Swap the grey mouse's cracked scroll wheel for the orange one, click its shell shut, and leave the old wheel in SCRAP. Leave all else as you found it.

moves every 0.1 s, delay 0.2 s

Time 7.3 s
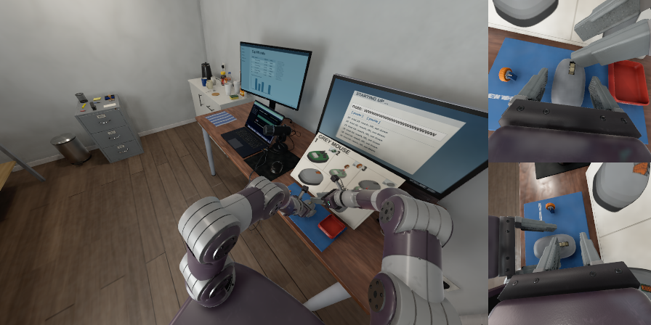C543 R586671370463574555583500556039e584582292 L575683367563564543556500417080e508590312

hold
R499500499
hold
R499499499
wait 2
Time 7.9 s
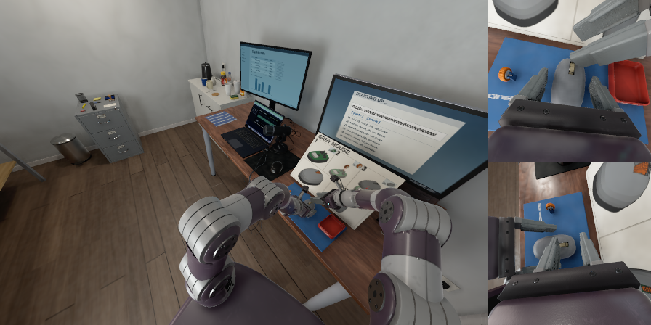C543 R585671370463574556583500556039e584582292 L575683367563564543556500417080e508590312

R499501501 L499499499500500500475
R499503503500501500500
R498506505
R498507506500501500500
R498507504
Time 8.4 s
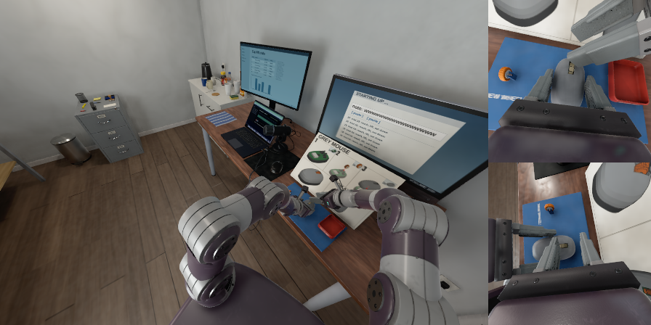C543 R585672372463574556583500555039e584584294 L575683367563565543556500417061e508590312

R499507502 L500499500500500500493
R499506500 L500499499500500500504
R499504499
L500498499
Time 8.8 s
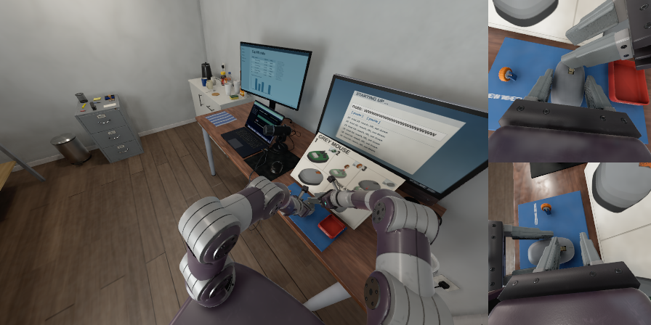C543 R585675374463574556584500555039e584587295 L575683367563565543556500417061e508590312

L500497499
L500496499
L500495499
hold
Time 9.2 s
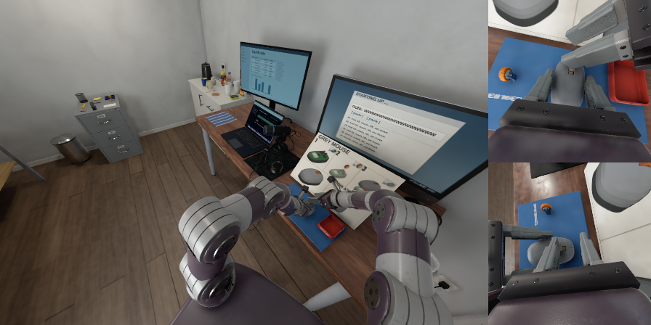C543 R585675374463574556584501555039e584587295 L575682367563565543556500417061e508590312

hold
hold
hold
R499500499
